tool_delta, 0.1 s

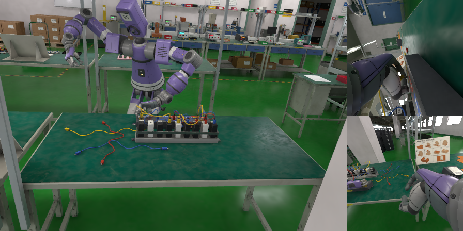R -575 425 1647, 63 77 -10, -19 3 -98, 9, tips 17 30 107, 18 64 108, 6 44 74, -10 40 66. L -148 642 1378, -18 46 -87, 98 12 -14, 0, tips 15 -36 105, 18 -56 108, 7 -45 63, -10 -43 56. Base. Camera 692, 3 40 91, 100 -7 0

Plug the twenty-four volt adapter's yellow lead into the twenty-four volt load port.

R500500500500500500499t501500500i500500500m500500499r500500500 L501499502500500500501t503494498i501507496m500500499r500500500 B500500500
